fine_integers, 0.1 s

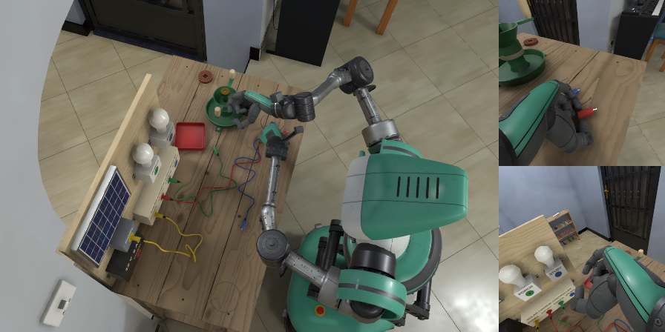R 579 -140 359, 61 54 -59, 66 -75 0, 13, tips 18 27 106, 17 67 108, 6 44 74, -10 40 66, -21 39 59. L 438 -340 -3, -34 -40 -85, -76 65 0, 12, tips 18 -27 106, 18 -66 108, 6 -43 75, -10 -40 66, -21 -39 59. Base. Camera 382 490 1423, 9 -42 -90, -96 -28 4
57867,-14023,35947,-23803,-8997,-12125,1307,1751,2733,10631,1720,6711,10780,618,4368,7408,-1005,4039,6566,-2139,3865,5928,43777,-33985,-325,10910,-23790,3174,1248,1757,-2736,10606,1753,-6627,10750,635,-4340,7461,-970,-3990,6586,-2148,-3871,5917,0,0,0

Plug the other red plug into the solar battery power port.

57892,-14052,35939,-23803,-8993,-12122,1295,1747,2730,10631,1713,6673,10766,616,4369,7382,-1009,4029,6579,-2114,3859,5923,43782,-34007,-458,10918,-23791,3162,876,1755,-3086,10654,1753,-6277,10801,634,-4344,7475,-973,-3982,6587,-2099,-3844,5867,8,-5,-5
